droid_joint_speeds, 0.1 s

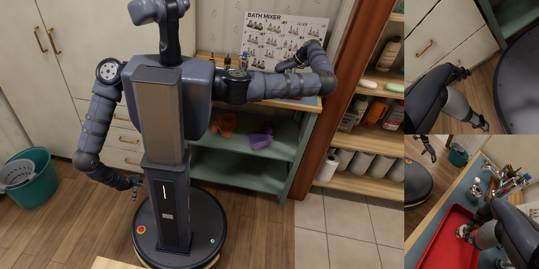R joints 82 76 -83 80 125 -85 -85, 469 -438 914, 0 0 -100, 6 100 0, 4, tips 16 33 124, 16 59 125, 7 44 65, -10 42 57, -21 41 53. L joints -46 13 -13 74 52 14 -36, 68 242 409, 0 0 -100, -100 0 0, 96, tips 15 12 123, 21 -106 124, 4 -106 125, -13 -107 122, -28 -104 102. Torso joints 626. Base. Camera -770 -228 1673, 72 10 -68, 16 -99 1

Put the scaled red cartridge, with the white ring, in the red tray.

[0.00, 0.01, 0.00, 0.01, 0.00, 0.00, 0.00, 0.92, 0.001, -0.015, 0.002, 0.001, 0.014, 0.001, 0.000, 0.000, 0.000, 0.000, 0.000, 0.000, 0.000, 0.000, 0.000, 0.00, 0.00, -0.01, 0.00, 0.00, 0.01, 0.01, 0.00, 0.000, 0.000, 0.000, 0.000, 0.000, 0.000, 0.000, 0.000, 0.000, 0.000, 0.000, 0.000, 0.000, 0.000, 0.000, 0.000, 0.000, 0.000, 0.00]
